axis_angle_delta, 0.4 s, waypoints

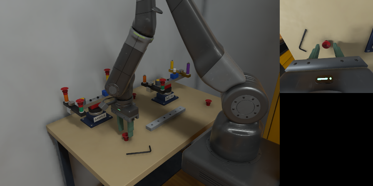R 423 145 844, 0 0 -100, 100 -1 0, 46. Base. Camera -165 622 1380, 65 -62 -44, -70 -72 -2

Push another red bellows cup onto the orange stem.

position: 0.0 0.0 -2.4; rotation: -0.09 0.11 0.99 0.5; gripper: 0.6
base: 0.0 0.0 0.0
